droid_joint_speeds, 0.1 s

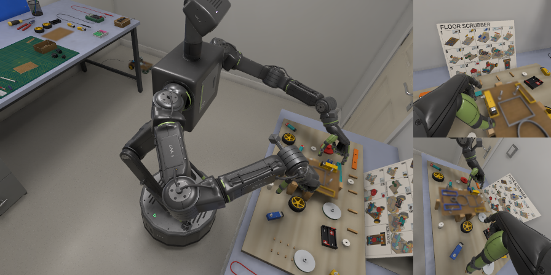R joints 81 56 -68 102 88 -68 0, 513 -206 1044, -1 0 -100, 71 70 -1, 72, tips 15 -12 123, 15 105 124, 6 43 74, -10 40 66, -21 38 60. L joints 64 29 -58 72 66 -50 46, 657 83 958, -1 -58 -82, -100 0 1, 54, tips 15 0 124, 15 -94 125, 6 -44 74, -10 -40 66, -21 -39 59. Torso joints 430. Base. Camera 360 -762 1727, -20 66 -73, 91 40 10

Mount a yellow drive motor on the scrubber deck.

[0.00, 0.00, 0.00, 0.00, 0.00, 0.00, 0.00, 0.25, 0.000, 0.000, 0.000, 0.000, 0.000, 0.000, 0.000, 0.000, 0.000, 0.000, 0.000, 0.000, 0.000, 0.000, 0.000, -0.02, -0.09, -0.03, -0.04, -0.09, 0.04, 0.06, 0.44, 0.000, 0.000, 0.000, 0.000, 0.000, 0.000, 0.000, 0.000, 0.000, 0.000, 0.000, 0.000, 0.000, 0.000, 0.000, 0.000, 0.000, 0.000, 0.00]
